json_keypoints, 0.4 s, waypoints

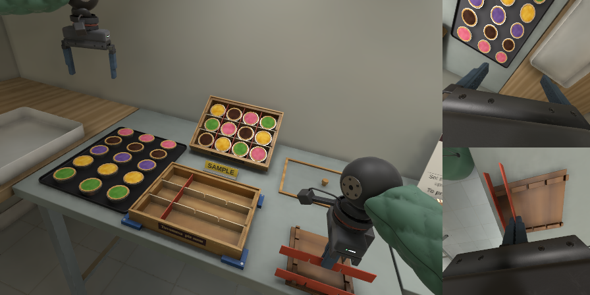R 389 -641 61, 0 0 -100, 94 -33 0, 2. L 867 -30 252, 0 0 -100, 0 100 0, 110. Camera 82 -356 513, 84 -9 -53, -4 -99 11
{"right": {"points": [388.9, -640.7, 180.7, 378.6, -637.0, 60.7, 399.0, -644.1, 60.7]}, "left": {"points": [866.8, -30.0, 372.0, 866.5, 35.3, 252.2, 866.6, -94.7, 251.9]}}

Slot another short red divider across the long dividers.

{"right": {"points": [414.1, -606.4, 213.5, 403.9, -605.5, 93.5, 424.0, -606.7, 93.4]}, "left": {"points": [866.9, -29.6, 371.8, 866.8, 35.5, 251.9, 866.9, -94.5, 251.8]}}
